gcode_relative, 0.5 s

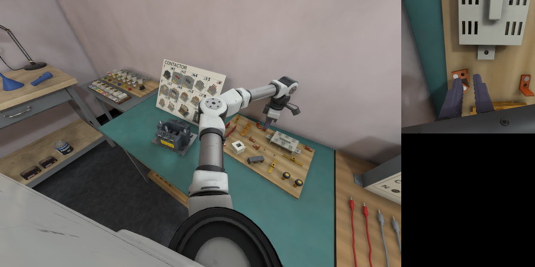R 856 -130 56, 0 0 -100, -99 13 0, 17. Base. Head 20 47. Camera 245 27 551, 64 23 -73, 34 -94 0

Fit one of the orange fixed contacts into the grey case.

G91 G1 X0.2 Y-0.4 Z-19.2
